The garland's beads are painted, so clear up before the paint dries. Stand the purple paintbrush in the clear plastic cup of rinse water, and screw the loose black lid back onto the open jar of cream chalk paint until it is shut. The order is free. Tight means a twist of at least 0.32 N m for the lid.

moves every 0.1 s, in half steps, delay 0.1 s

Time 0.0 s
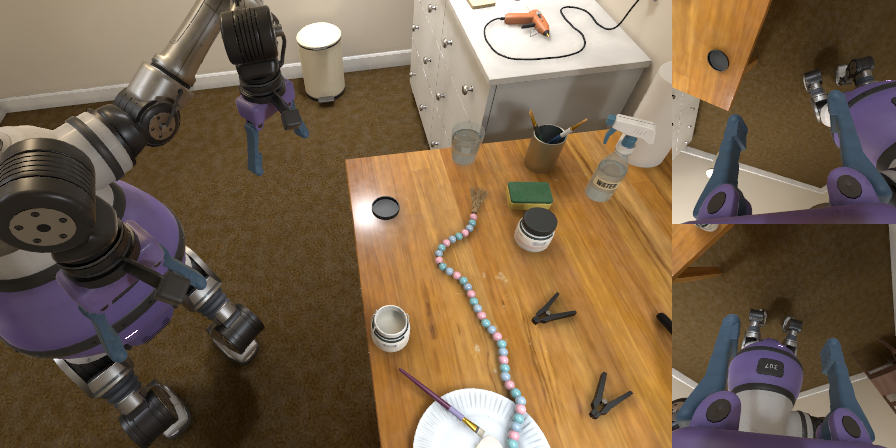C552 R441614311500600500435500424100e365573288 L468631396500600500435500424100e450584474

hold
R500504500 L500504500
R500516500e500516500 L500516500e500516500
R500532500e500534500 L500532500e500534500
R500546500e500544498 L500546500e500544500
R500550500e500544496 L500550500e502544500
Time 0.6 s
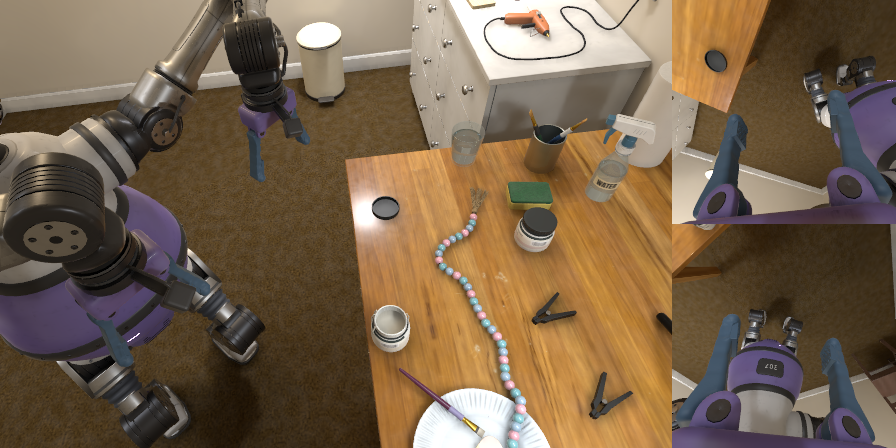C552 R441620311500600500435500424100e365577288 L467636396500600500435500424100e451587474

R500548498e500542498 L500548500e502544500
R500544498e500542500 L500544500e500542500
R500542500e500542500 L500542500e500542500
R500540500e500540500 L500540500e500540500
R500538500e500540500 L500538500e500540500
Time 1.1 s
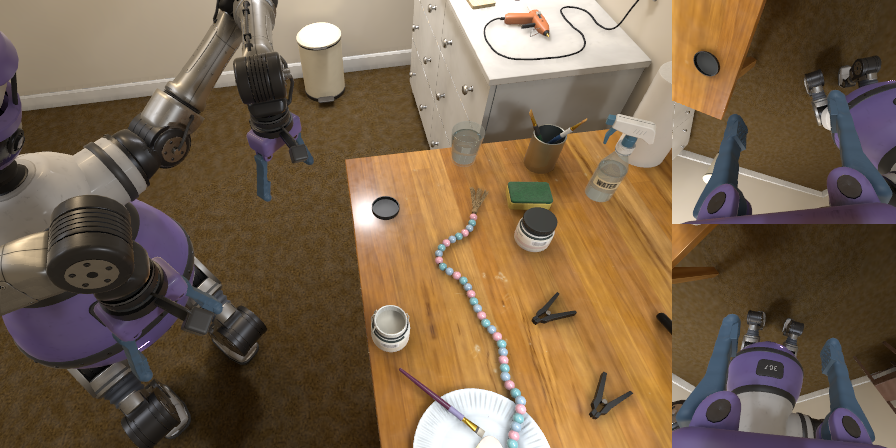C552 R441633311500600500435500424100e365589287 L467649396500600500435500424100e451599474

R500536500e500540502 L500536500e498540500
R500528500e500538506 L500528500e496536498
R500514500e500522506 L500514500e498520498
hold
hold
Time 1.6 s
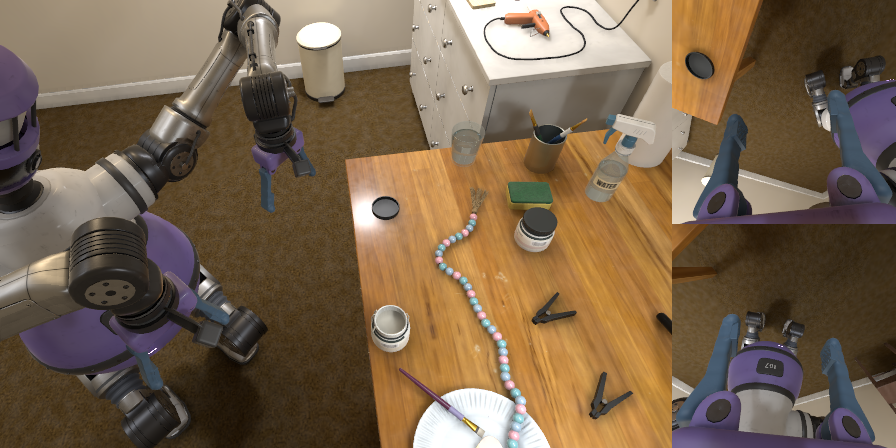C552 R441639311500600500435500424100e365598288 L468655396500600500435500424100e450609474

hold
hold
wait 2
L504500502498498500500
L510498505494494500500
L518498509492490500500e497516516
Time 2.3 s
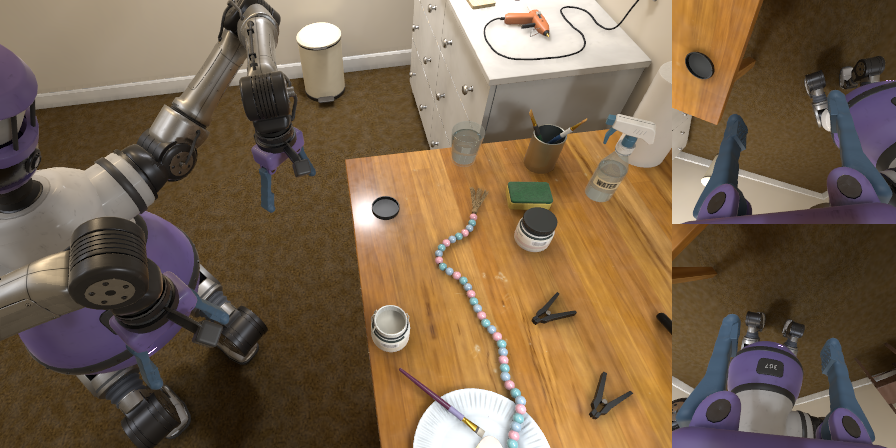C552 R441640311500600500435500424100e365598288 L468656396500600499435500424100e450609474

L523498511490486500500e495518520
L527498511488484499500e495526524
L533500514484482499500e495534526
L537502516482480501500e495540528
L541504516480478503500e499548528
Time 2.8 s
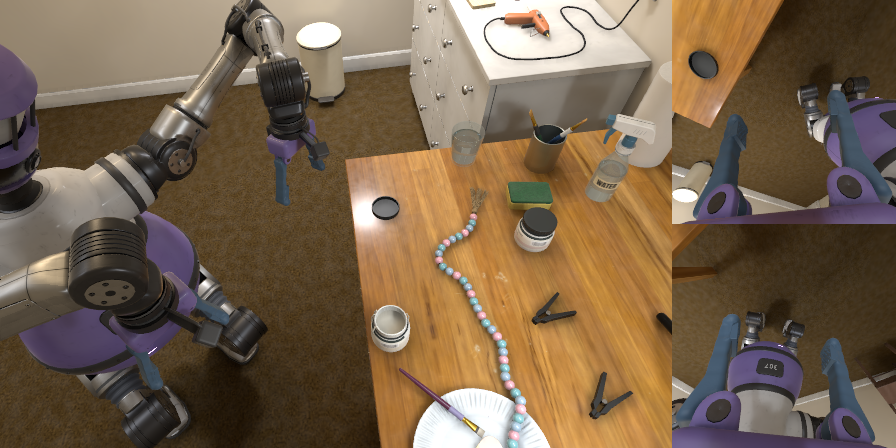C552 R441640311500600500435500424100e365598288 L474655399501599488446490416100e449616480

L541508512480478503500e503554526
L545512510478478505500e505558522
L546514506476478507500e507562518
L546518500478478507500e514568509
L544524490478480507500e520572501
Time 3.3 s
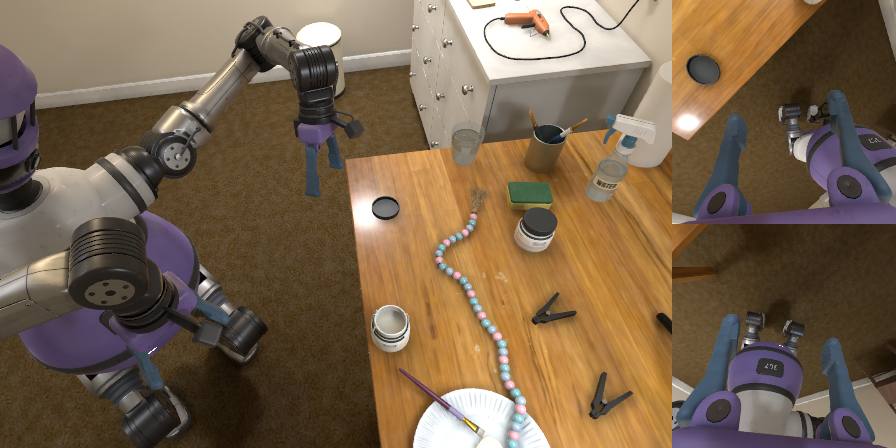C552 R441640311500600500435500424100e365598288 L486657402500595468465470411100e450631487

L543526478478482509500e526572493
L542526466478484509500e533566480
L540526454480488509500e537566472
Re500498498 L535524440484490509500e540558460
L530520428486494507500e544544452
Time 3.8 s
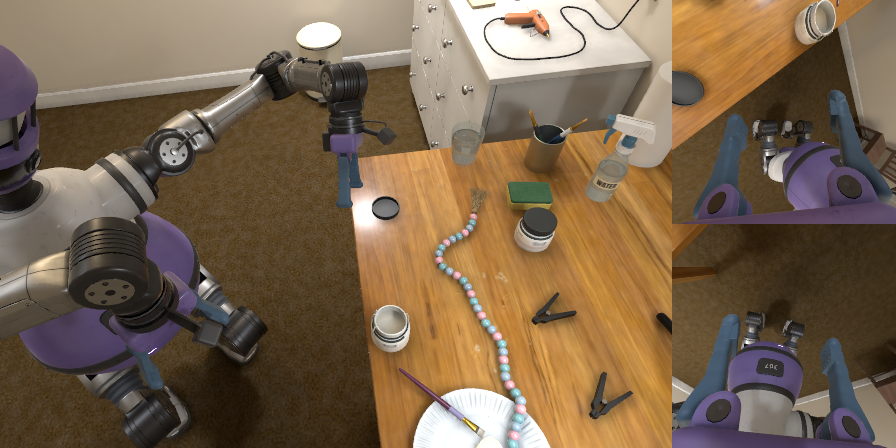C552 R441639311500600500435500424100e365598288 L498664395499586449483450415100e458651483

L526514413488496505500e547536442
L519512407492500502500e549526431
L513506407496504498500e545516430
L507504406500508494500e542502426
L503500404505512490500e540486422
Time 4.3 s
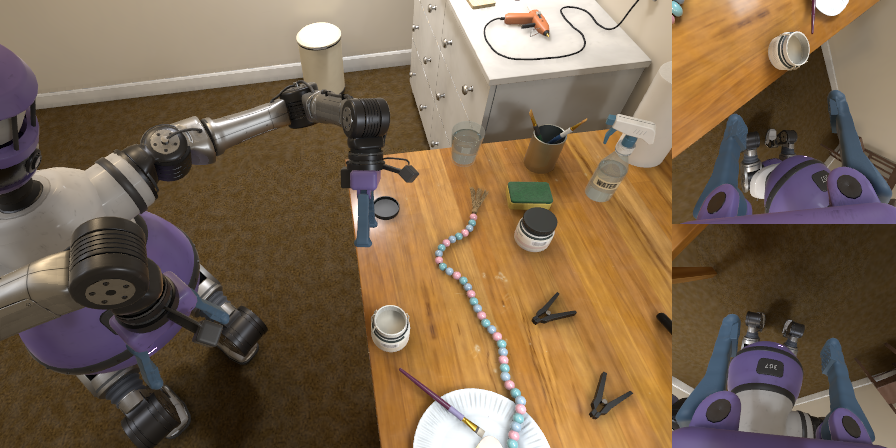C552 R441639311500600500435500424100e365598288 L504668372496581442486442420100e471660466

L499494408509514486500e536476420
L496488414511514481500e530470420
L496488422513516477500e524464425
Re500502498 L497488430517520473500e516456427
L499486440520520469500e512452427
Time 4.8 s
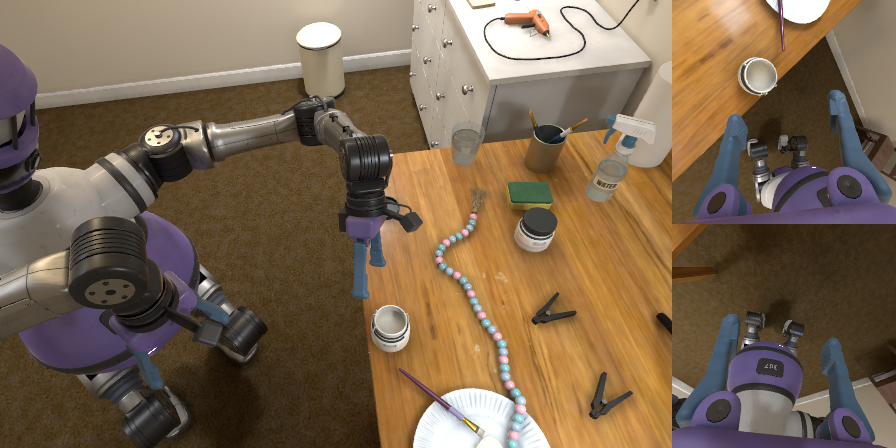C552 R441640311500600500435500424100e365598288 L504666348501587450468453418100e480653444

L500482450520518469500e507448434
L502480460521516471500e499450448
L504478468519512473500e496450454
L505476474517510475500e494456460
L503476478515508479500e494464462
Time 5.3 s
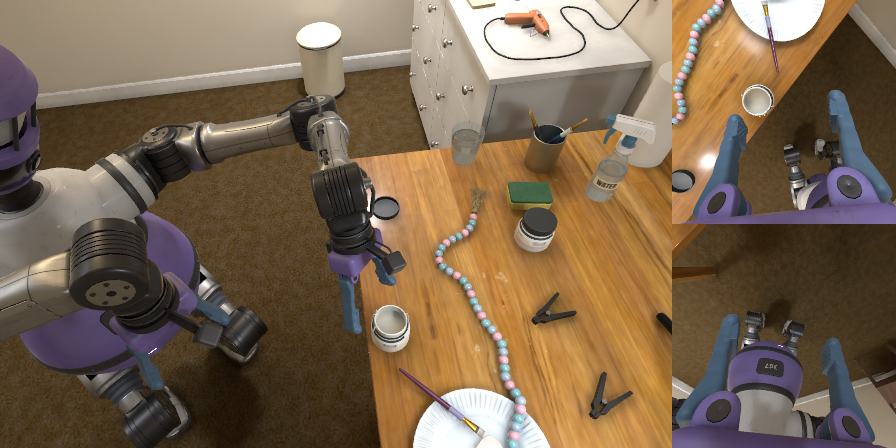C552 R441640311500600500435500424100e366599288 L505662334518593467445482418100e482639427

L505480484511506481500e493468474
L505484490509504486500
L502488494506502492500
L500494496504502496500
hold
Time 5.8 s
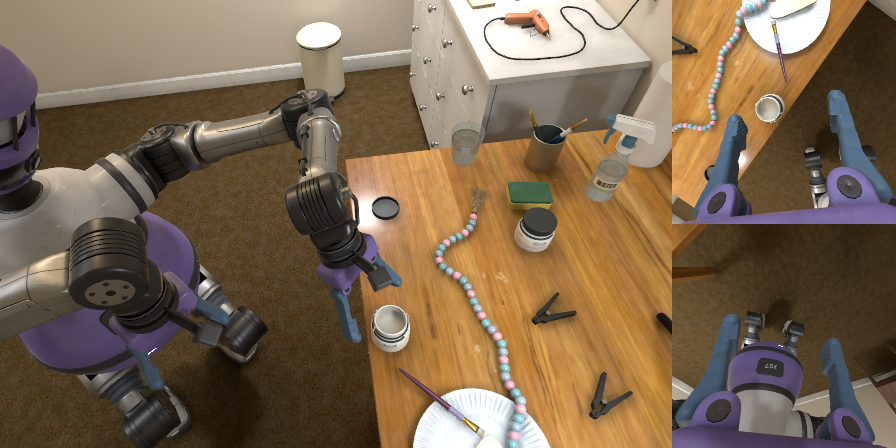C552 R441640311500600500435500424100e366598288 L506656330531592475439499421100e480632420

hold
L504512498498500500460
L510528492498500500460
L517552485500500500460
R500500500 L523568481500500500460
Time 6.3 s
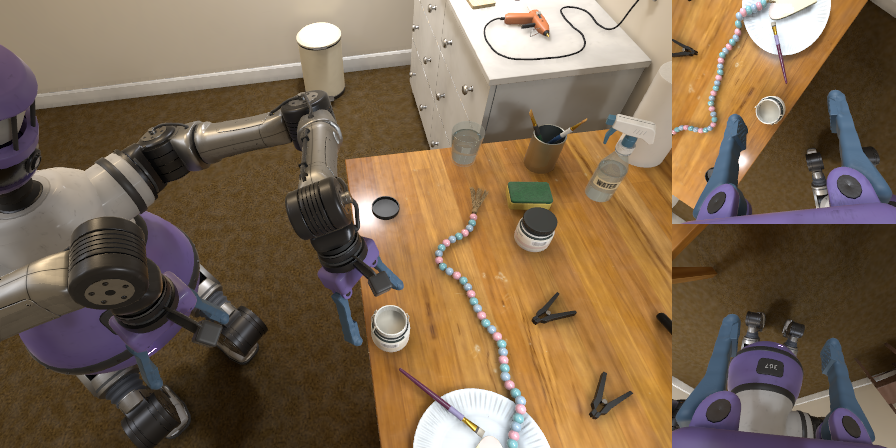C552 R441639311500600500435500424100e365598288 L507659329531592475439500421095e480633419

L527580479500500500463e505530488
L529584477e503530488
L527584477498500498500e503534486
L527584477498500498494e501534486
L527578477e501536478
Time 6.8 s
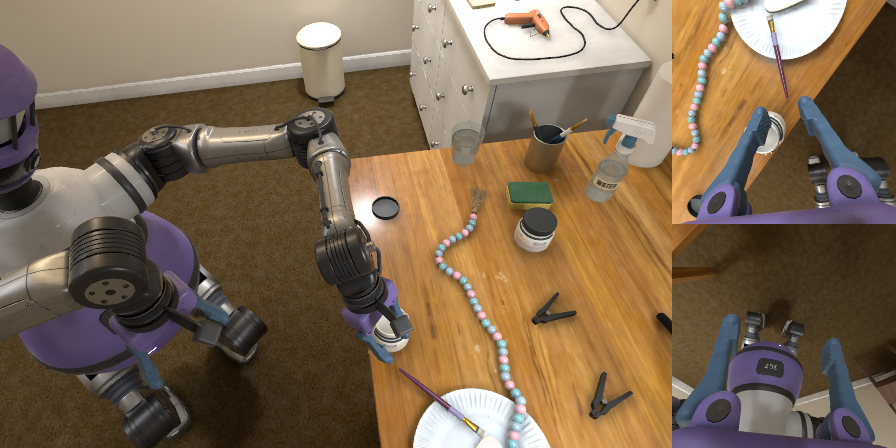C552 R441640311500600500435500424100e365598288 L514681323532592475439500421036e482642415

L525574479e499534480
L521564483
L517552487
L511532489
L506518494500500500468
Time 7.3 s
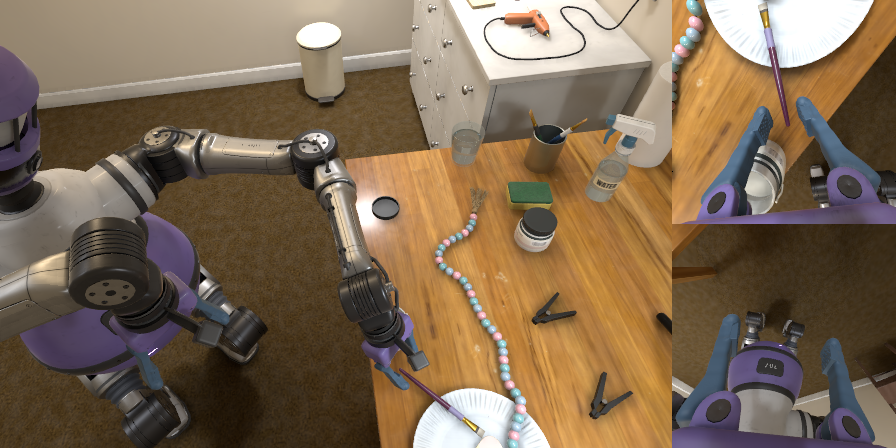C552 R441640311500600500435500424100e365599288 L520699318532591475439500421031e481650409

L504506498
hold
hold
L500498500
L500486500
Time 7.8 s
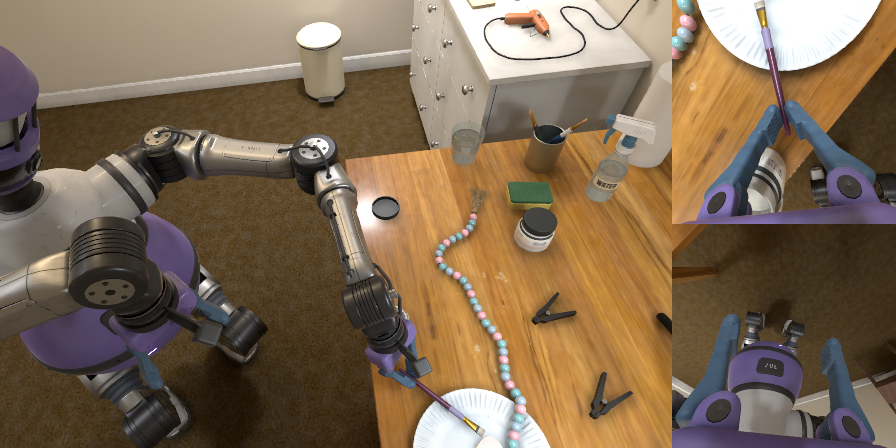C552 R441639311500600500435500424100e365599288 L521702317532591475439500421005e481651408

L500470502502502500500
L502448508508504498500
L505430518512506497500
L510416536518510499500
L517410555526514499500e496444500
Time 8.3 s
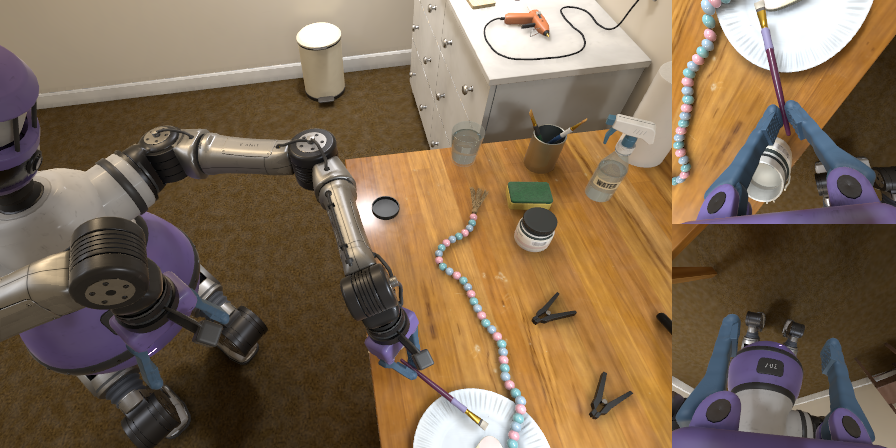C552 R441640311500600500435500424100e366599288 L522691319532592478436504423005e481646408

L524408571532518498500e494440504
L528408583536520498500
L530410589540520498500
L531410591540520498500
L531414593538520498500
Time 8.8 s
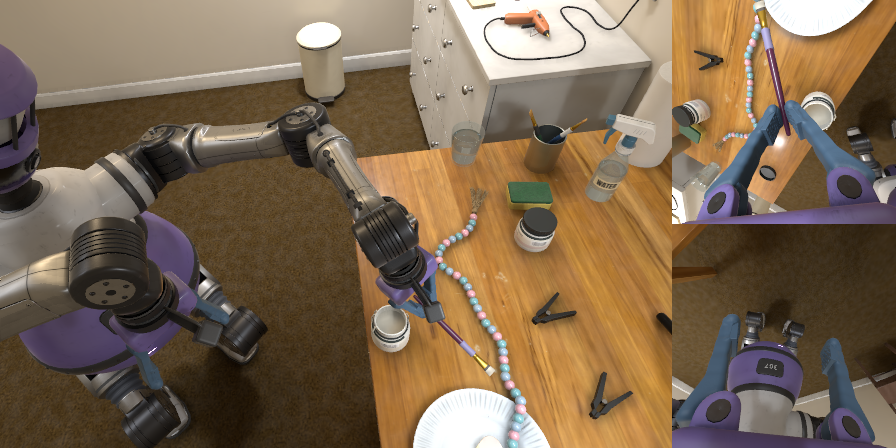C552 R441640311500600500435500424100e365598288 L528666339532595501425526439005e479632410

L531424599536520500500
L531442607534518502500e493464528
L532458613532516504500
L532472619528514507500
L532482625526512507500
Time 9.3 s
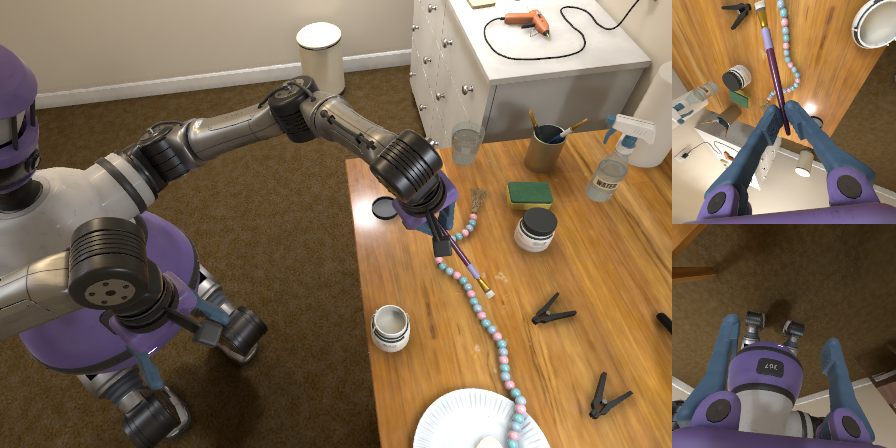C552 R441640311500600500435500424100e365598288 L536648367533591525415540465005e477622417

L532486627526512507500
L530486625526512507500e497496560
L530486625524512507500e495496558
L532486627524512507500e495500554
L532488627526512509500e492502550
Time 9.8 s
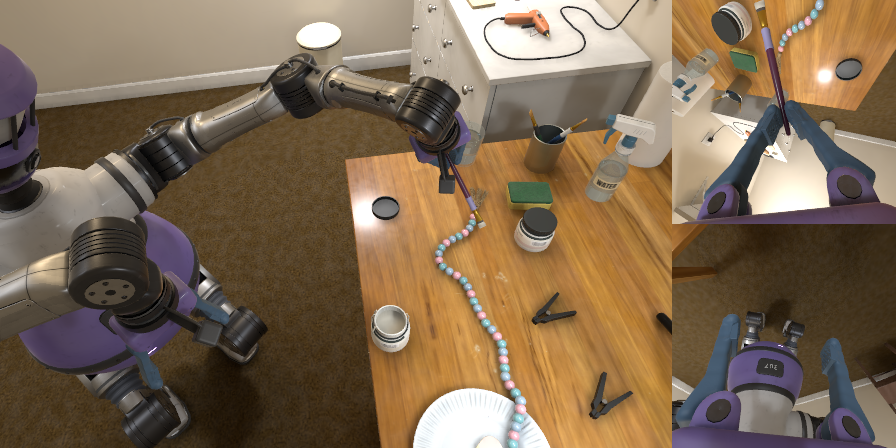C552 R441640311500600500435500424100e365598288 L545643401531585542410540485000e477622434

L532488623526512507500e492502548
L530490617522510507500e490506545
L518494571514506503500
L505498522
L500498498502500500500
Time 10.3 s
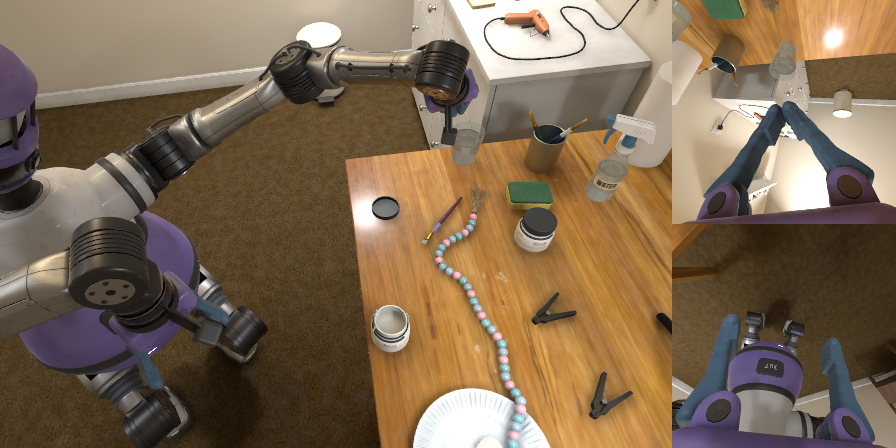C552 R441640311500600500435500424100e365598288 L552641431530578556406535502000e475623446

hold
hold
L500514496496506506540
L502530490493514514540
L503552482485524523540
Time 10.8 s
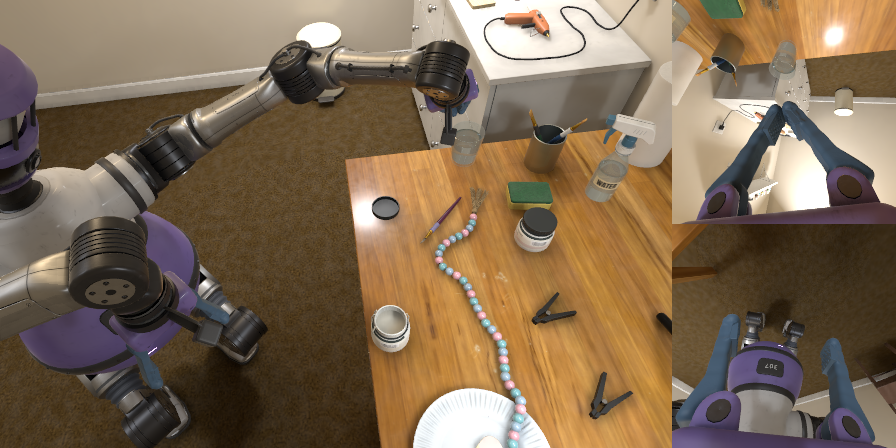C552 R441639311500600500435500424100e366598288 L552641431529578555406533503000e475623446

L503572476480532531538
L503588470476540535500
L504596466472546537500
L502598468470548536500
L503598470470546532500e508532500
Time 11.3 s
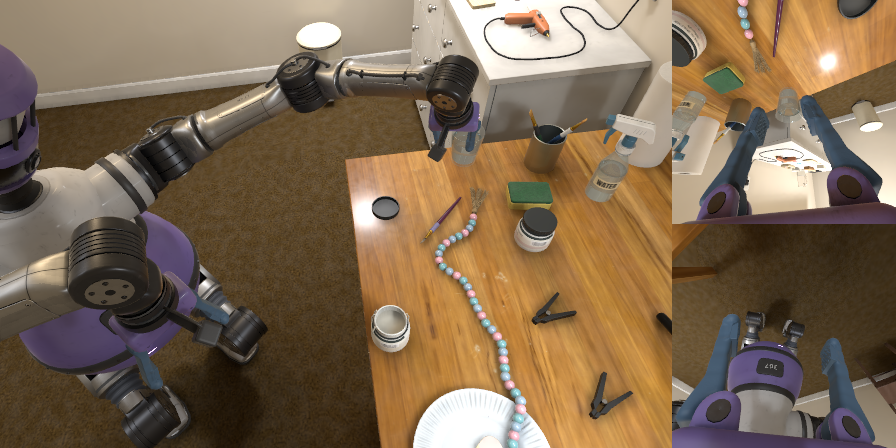C552 R441639311500600500435500424100e365598288 L553662424518594530405508531042e477631447

L501596478473540525500
L501592484477532519500
L500586492483522513500
L500574496488516507500
L500554498492510504500
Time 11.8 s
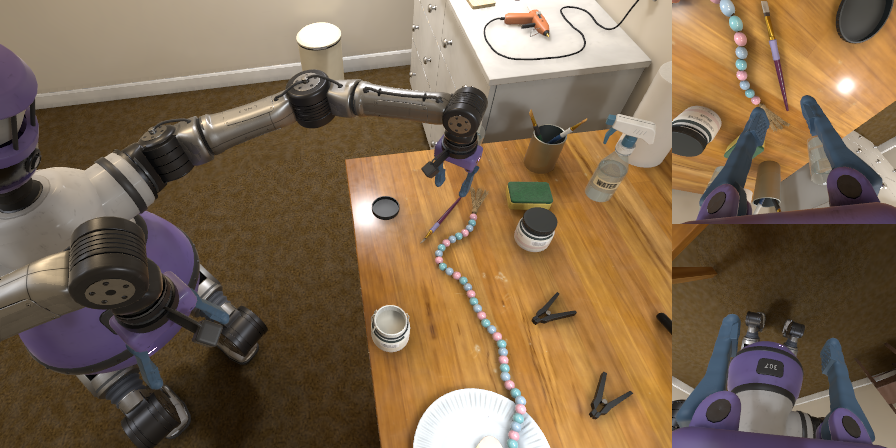C552 R441640311500600500435500424100e365598288 L554688418502600505420499560042e479641447

L500534498494506502500
L500516500
hold
hold
hold
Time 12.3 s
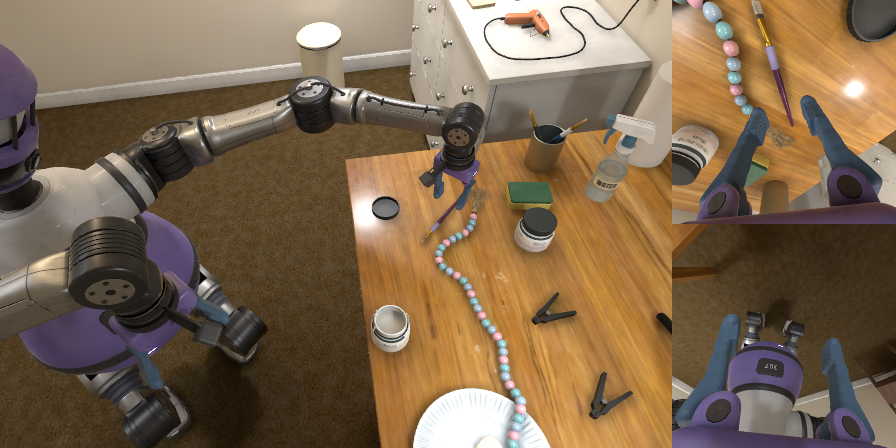C552 R441639311500600500435500424100e365598288 L554696418500600500424500565042e479645448

L500514498500500500478
L498530498
L498544498
L498550498
L500540496
